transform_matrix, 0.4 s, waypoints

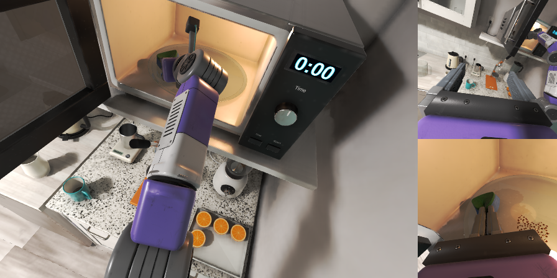R 593 -445 651, 89 -9 -45, -9 -100 2, 7. L 294 263 586, 67 -74 -8, -72 -67 16, 94. Camera 127 -261 959, 50 -41 -76, -44 -88 18
right matrix: 0.454 -0.094 0.886 0.593 -0.028 -0.995 -0.091 -0.445 0.890 0.017 -0.455 0.651; gripper: 0.007
left matrix: 0.172 -0.723 0.669 0.294 0.047 -0.673 -0.738 0.263 0.984 0.159 -0.082 0.586; gripper: 0.094

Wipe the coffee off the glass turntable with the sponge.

right matrix: 0.456 -0.250 0.854 0.595 -0.117 -0.968 -0.221 -0.506 0.882 0.001 -0.470 0.644; gripper: 0.005
left matrix: 0.173 -0.723 0.669 0.295 0.047 -0.673 -0.739 0.263 0.984 0.159 -0.082 0.585
